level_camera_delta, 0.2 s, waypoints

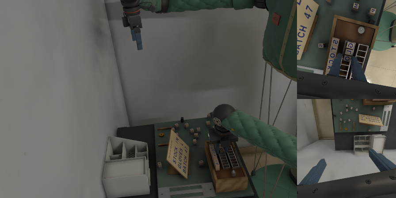R -107 434 1211, 0 100 0, 22 0 -98, 110. L 193 855 961, -1 98 22, 100 1 3, 25. Camera 961, -7 51 86, 99 13 0

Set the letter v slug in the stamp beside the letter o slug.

R500500500500500500500 L500488500500500500505
